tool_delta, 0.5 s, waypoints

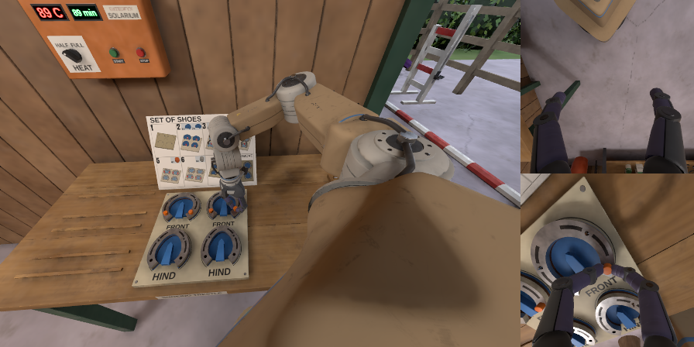R -89 559 397, 0 100 0, 85 0 -53, 7, tips 0 -12 144, 0 11 144. L -414 516 -182, 0 100 0, 10 0 -100, 126, tips 0 74 147, 0 -73 147. Base. Head -56 44. Camera 612, 0 70 72, 100 0 0

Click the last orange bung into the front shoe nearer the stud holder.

R500502513500500500493t500535476i500452461 L500500500t500500500i500500500 B500500500
